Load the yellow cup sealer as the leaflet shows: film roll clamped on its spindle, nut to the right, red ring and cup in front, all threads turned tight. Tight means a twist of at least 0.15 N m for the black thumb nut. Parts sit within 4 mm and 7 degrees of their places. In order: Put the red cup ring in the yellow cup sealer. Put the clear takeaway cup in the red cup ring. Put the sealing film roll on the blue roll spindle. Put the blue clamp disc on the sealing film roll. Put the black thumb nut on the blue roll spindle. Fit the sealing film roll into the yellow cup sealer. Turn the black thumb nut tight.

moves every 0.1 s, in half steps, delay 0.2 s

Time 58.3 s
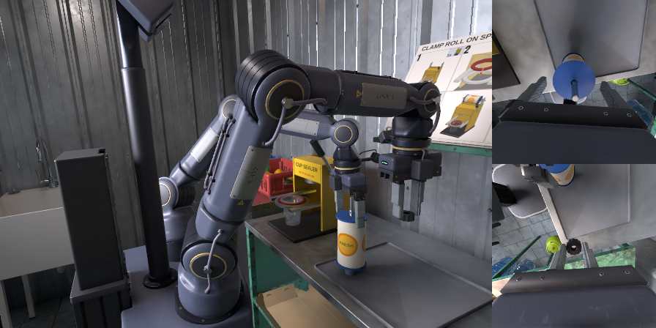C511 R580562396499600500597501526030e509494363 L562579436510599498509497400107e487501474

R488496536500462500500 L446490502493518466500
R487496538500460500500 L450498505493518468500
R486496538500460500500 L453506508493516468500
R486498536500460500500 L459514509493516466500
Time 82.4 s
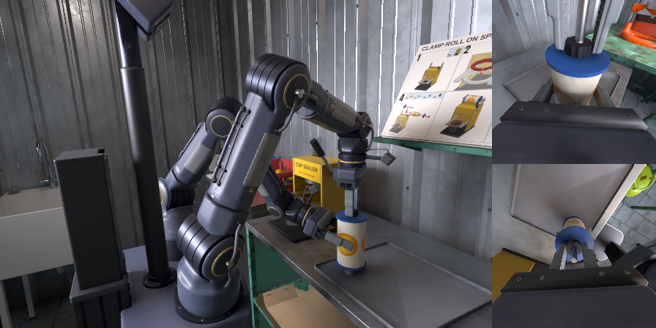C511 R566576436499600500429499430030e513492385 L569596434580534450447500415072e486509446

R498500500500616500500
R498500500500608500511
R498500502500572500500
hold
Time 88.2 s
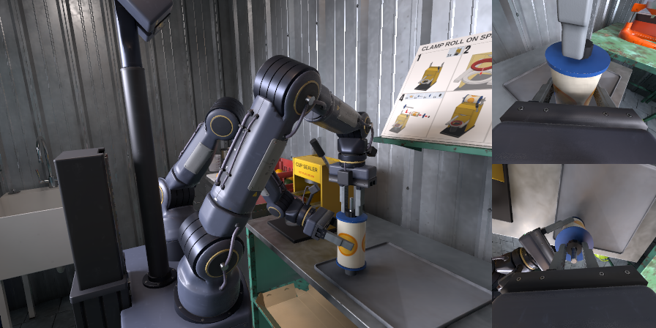C511 R566576436500600500551500414030e517494380 L569596434580534450447500415072e486509445

R496500501500602500500
R496500501502590500500
R496500501502578500500
R498500502500570500500
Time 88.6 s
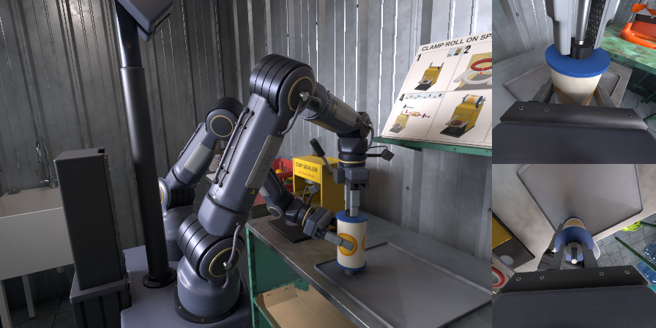C511 R566576436500600500475500403030e515492383 L569596434580534450447500415072e486509446

R498500502500570500500
R498500502500568500500
R498500502500570500500
R498500502500568500500
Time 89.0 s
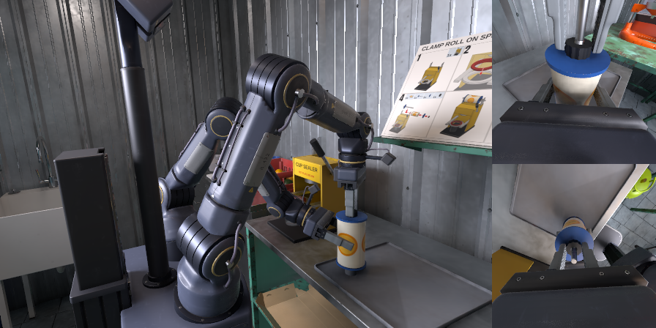C511 R566577436499600500436500423030e514492384 L569596434580534450447500415072e486509446

R498500502500568500500
R496500501500570498500
R498500502500568498500
R498500500500546500500
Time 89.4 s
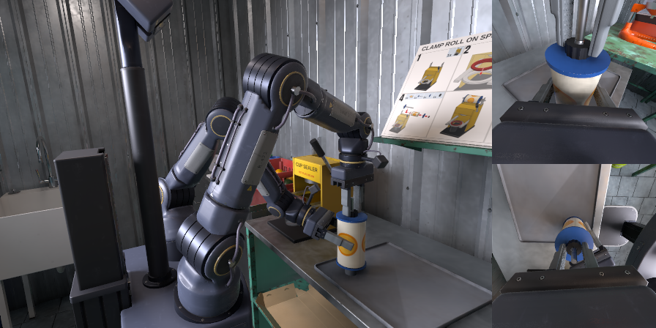C511 R566577436499600500408499460031e512491386 L569596434580534450447500415072e486509446

hold
hold
hold
R498500502500520498500
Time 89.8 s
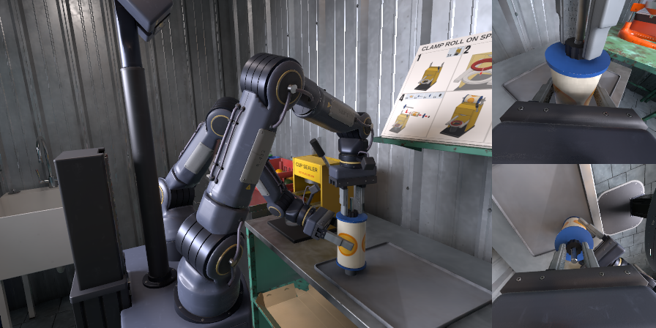C511 R566577436499600500401499485031e512491387 L569596434580534450447500415072e486509446

R498500502500538498500
R498498502500532500500
hold
hold
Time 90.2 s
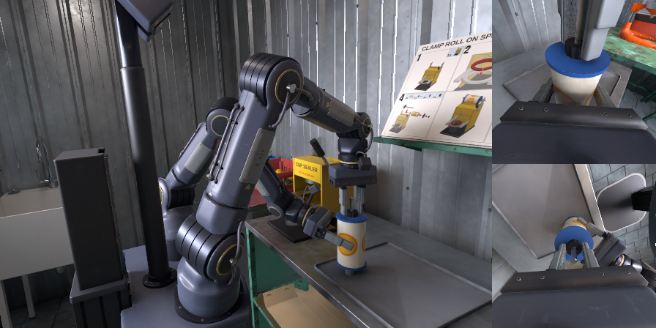C511 R566577436500600500400500502030e511491387 L569596434580534450447500415072e486509446

hold
R498498502500522500500
R498498502500538500500
R498498502500532500500
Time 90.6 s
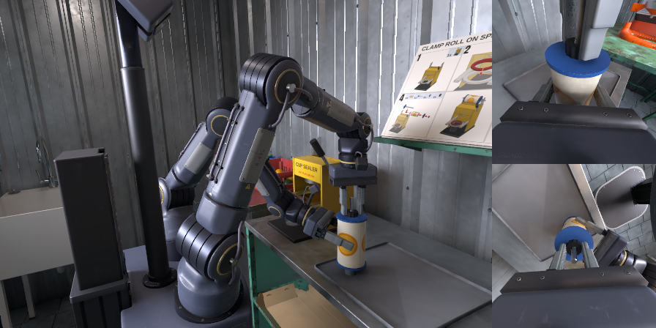C511 R566577436500600500400500503030e511491387 L569596434580534450447500415072e486509446

L498498502
hold
hold
R498498500500504498519
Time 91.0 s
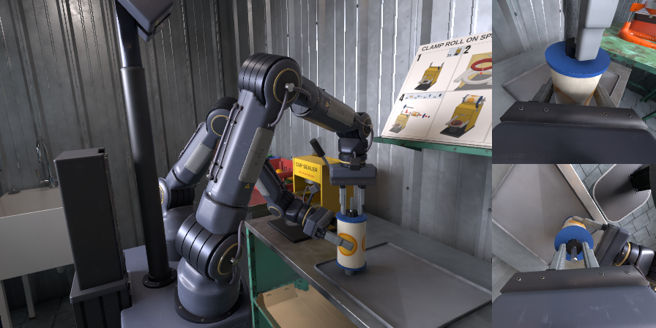C511 R566577436499600500402499519031e511490388 L569596434579534450446500416072e486509446

hold
hold
R498498500498502500500
hold
hold
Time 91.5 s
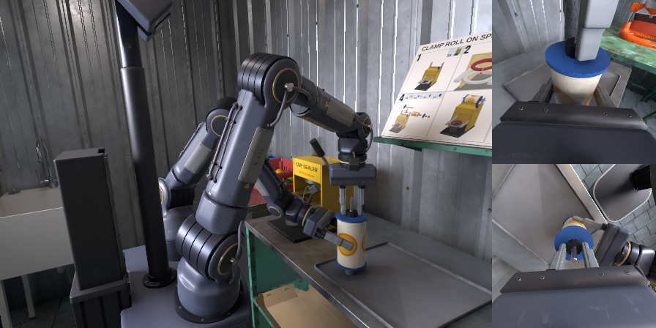C511 R566577436500600500402500520047e511490388 L569596434580534450447500415072e486509446

hold
hold
R498474502
R498450502
R497434497
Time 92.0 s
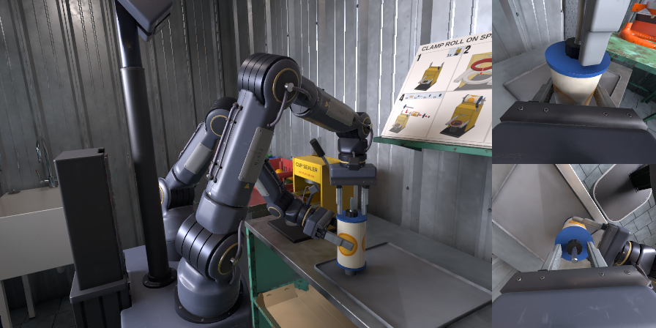C511 R566575436500600500402500520050e510490388 L569596434580534450447500415072e486509445

R495438487 L498494502
R496440462 L498472502
R493446439 L498446502
R492452414 L499422504506500501500
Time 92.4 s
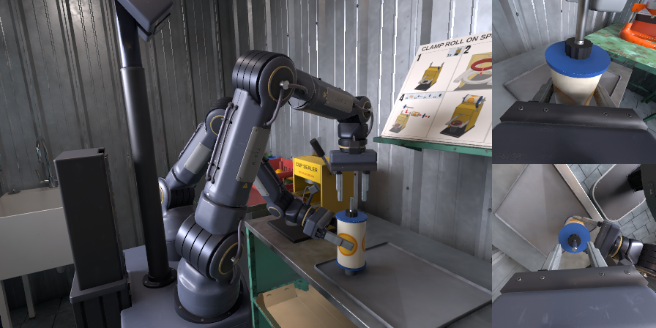C511 R566564434500600500402500520050e507489384 L569596434580534451447500415072e485508446

R493462402 L500412510513500505500e433440536
R496476399 L504404521523502509500
R497484401 L508404530530502513500
R498490416 L510414537528500510500
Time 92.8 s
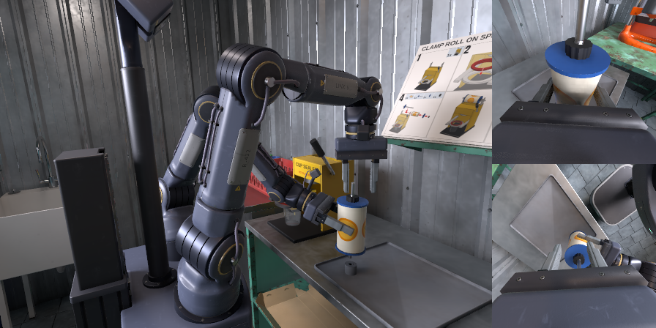C511 R566555413500600500402500520050e499488372 L570579436578543454447506416072e472495455

R496494434 L511428535523498505500
R496496442 L510438531520500504500e472486525
R498496444 L508442528519502506500e473498472
R500496426500500500500 L510430537526500510500e473506435
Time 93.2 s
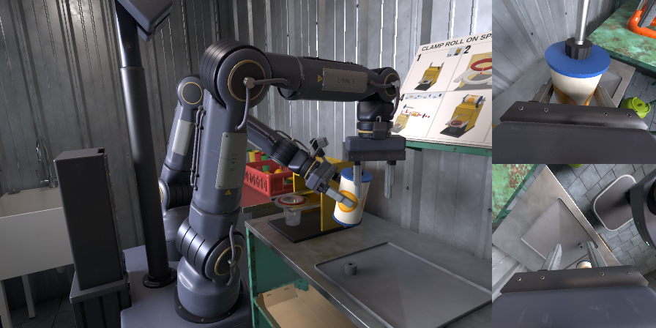C511 R566554398500600500402500520050e494488366 L572564443575555463446517417072e463488468

R499498414 L514418550532500513500e484514425
R498496418 L518406565538498514500e502518435
R498498436 L518408576538498514500
R500498465 L518410584538498514500
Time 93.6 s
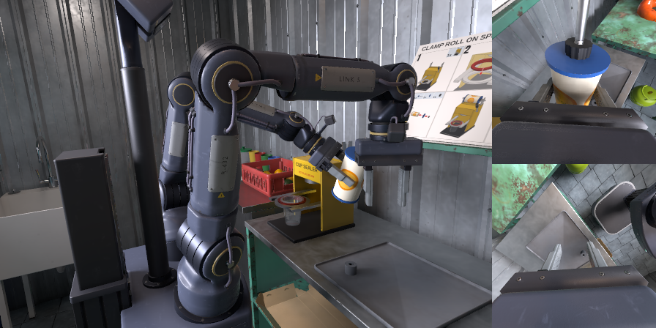C511 R566554384500600501402500520050e490488363 L575551451570566473444527422072e459491455

R498498489 L519418588538500514500
L518424594538500514500
L514430603538500514500
L506446610537500516500e570528517
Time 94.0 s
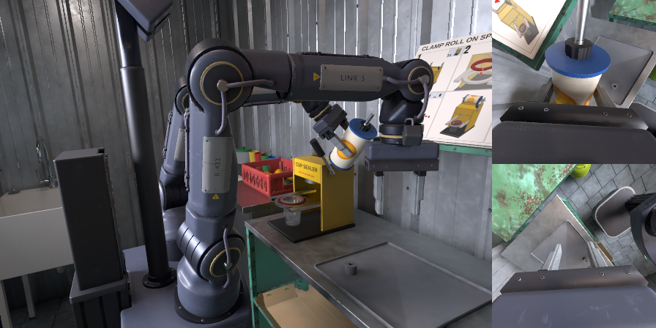C511 R567553377500600500402500520050e490488362 L579533467562578493441541431072e468495453

L501460615538502514500e568532517
L498476622540502515500e564534516
L493490623538500514500e555532518
L492504627538500514500e551530519
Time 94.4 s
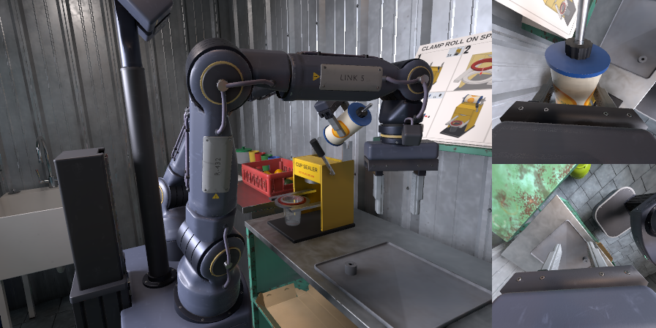C511 R567554378500600500402500520050e490489362 L581523490552584515435550443072e481500457

L495514626536500514500e547532519
L496522620534500514500e546534516
L497526614534500514500
L497524596528500510500
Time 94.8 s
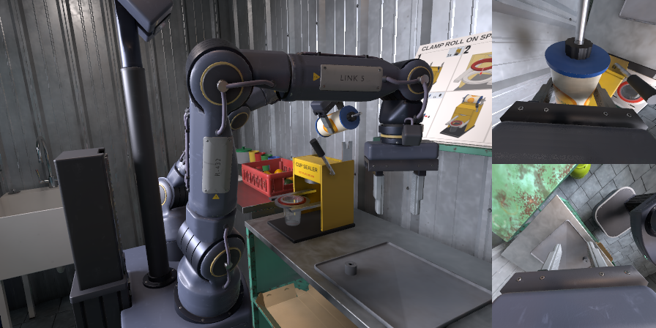C511 R567553378500600500402500520050e490488362 L580526519542582539428556459072e491507461

L496518575523500507500
L495506540
L495498513504500501500e510512500
Le508510500
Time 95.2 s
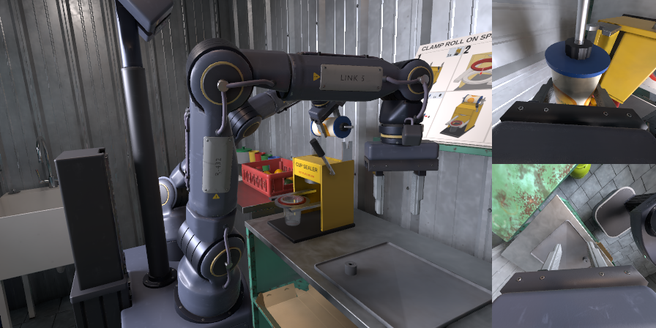C511 R567553378500600500402500520050e490488362 L580531535537578551425557468072e496511463

hold
hold
L496518501502498498500
L496538501
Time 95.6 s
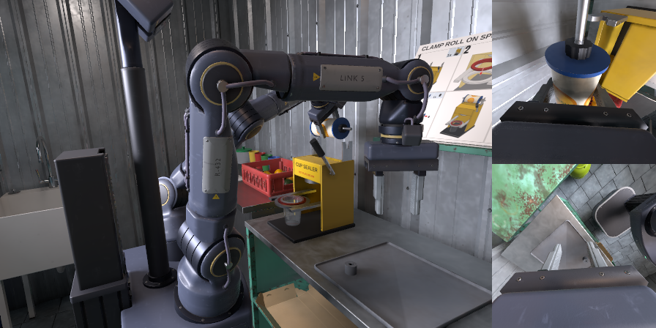C511 R567553378500600500402500520050e490489362 L580531535536578551424557468072e497512463

L496548499
L496542499
L496534499
L496526499
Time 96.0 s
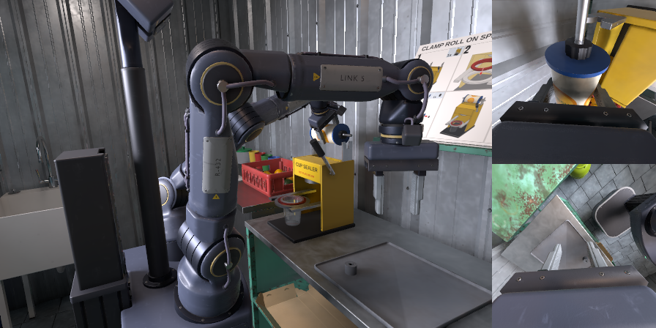C511 R567553378500600500402500520050e490489362 L580539535536577552425558468072e498514458

L496522499
L496520501
L496510501
hold
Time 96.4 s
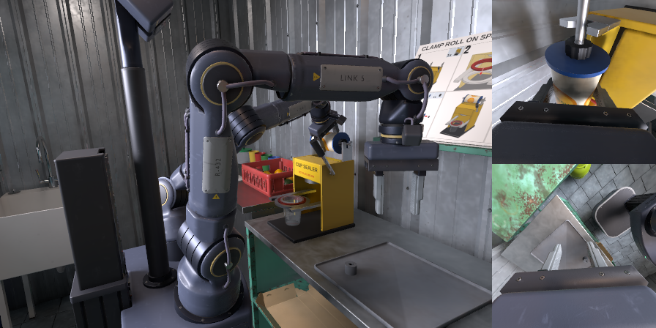C511 R567553378500600500402500520050e490489362 L580545535536577552425558468072e498516456

hold
L498498502500500500518
hold
hold
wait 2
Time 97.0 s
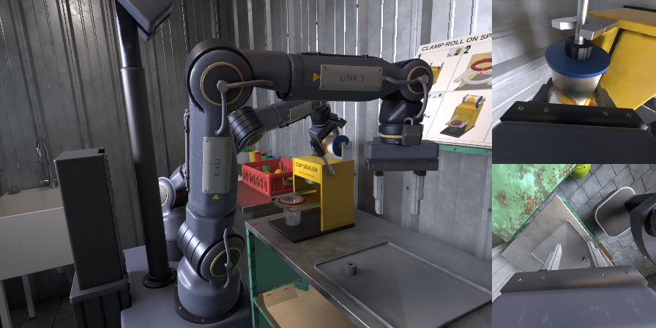C511 R567553378500600500402500520050e490489362 L580547535536577552425557468072e498516456

L496500501
L494498499
L487482487
L477460474
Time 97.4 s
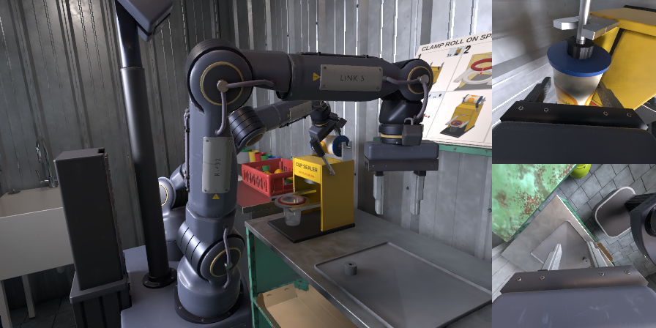C511 R567553378500600500402500520050e490489362 L580547535536577552425557468090e498516456

L462440461
L448432456e453466473
L434430455e449470462
L426434457e451480454
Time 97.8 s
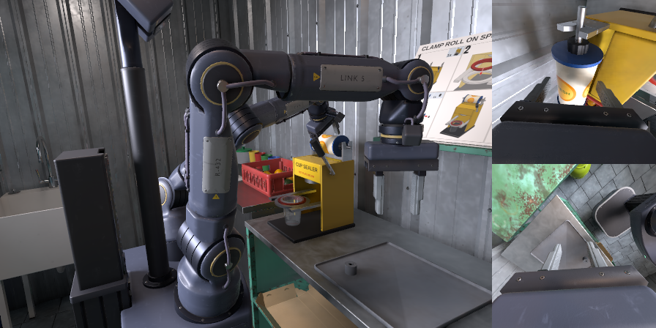C511 R567553378500600500402500520050e490489362 L575538529536577552425558468090e492511451

L423440460
L428446464
L442456473
L457468480e476496480
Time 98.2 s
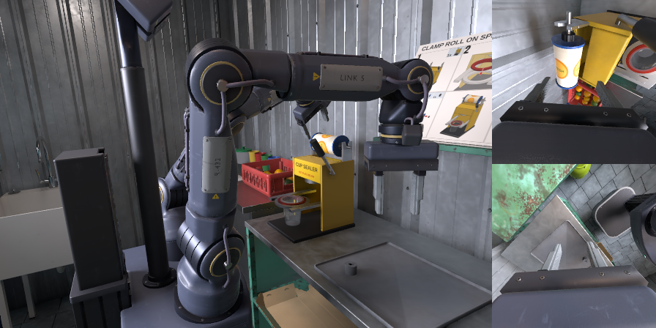C511 R567553377500600500402500520050e490488362 L559524519537577552425558468090e481507442

L477484491e494502489
hold
hold
hold
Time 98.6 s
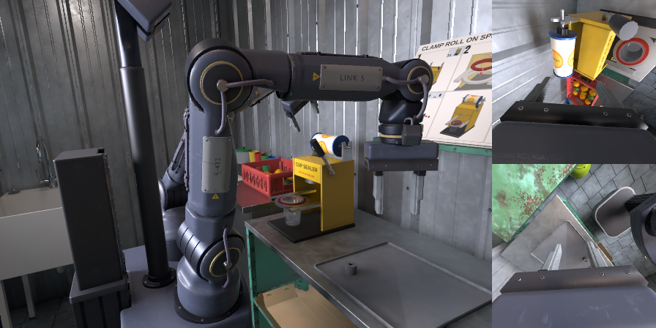C511 R567553378500600500402500520050e490488362 L554520516536577552425557468090e477506440

R496498501
hold
hold
hold
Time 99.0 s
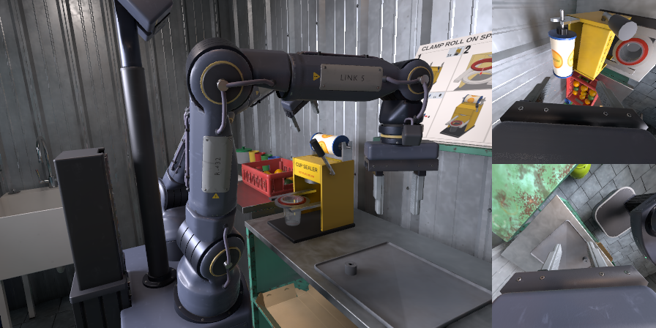C511 R566554378500600500402500520050e490488362 L554520516536577552425557468090e477506440

hold
hold
hold
hold
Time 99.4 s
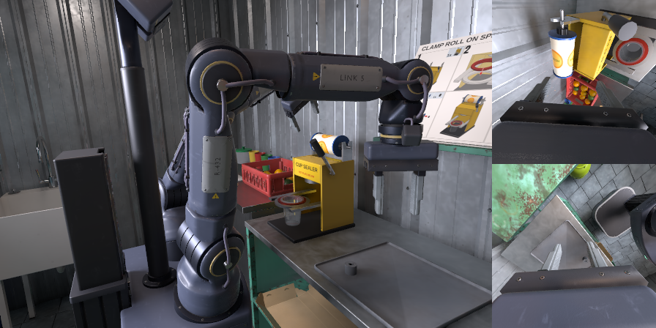C511 R566553378500600500402500520050e490488362 L554520516536577552425557468090e477506440

done
